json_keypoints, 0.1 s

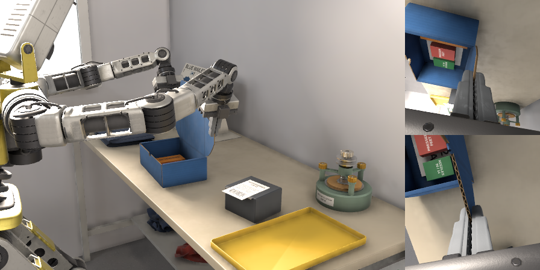R 578 -129 183, -1 32 -95, 100 -1 -1, 2. L 581 211 182, -1 -56 -83, 100 -1 -1, 2. Base. Camera -28 -1355 612, 40 86 -31, 91 -42 0
{"right": {"points": [579.2, -167.3, 296.4, 567.4, -128.5, 182.9, 589.5, -128.7, 182.7]}, "left": {"points": [583.1, 277.8, 281.3, 592.4, 210.7, 181.6, 570.4, 210.9, 181.9]}, "base": [0.0, 0.0, 0.000]}

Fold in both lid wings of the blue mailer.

{"right": {"points": [572.7, -166.5, 295.3, 564.9, -126.8, 181.8, 584.8, -128.2, 181.7]}, "left": {"points": [574.6, 276.9, 281.1, 587.2, 210.2, 181.7, 567.2, 209.2, 181.8]}, "base": [0.1, 0.2, 0.000]}
